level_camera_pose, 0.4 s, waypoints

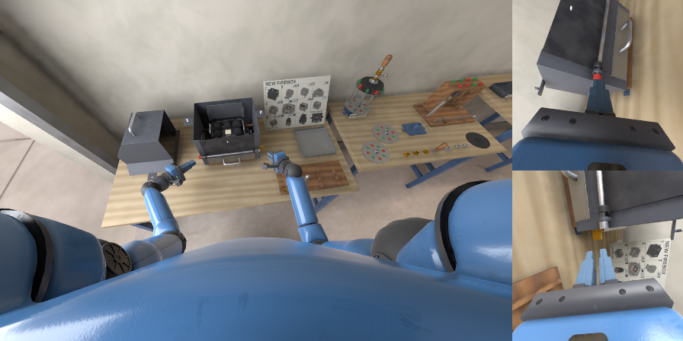R 78 754 501, -34 56 75, -15 -82 55, 12. L -328 754 454, 60 24 76, 5 94 -34, 0. Base. Camera 905, 0 88 48, 100 0 0
R520688375466556575485418555012 L418688363560524576505594466000 B500500500

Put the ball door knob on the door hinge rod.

R533697370470581551452441565036 L418689364560524576505594466000
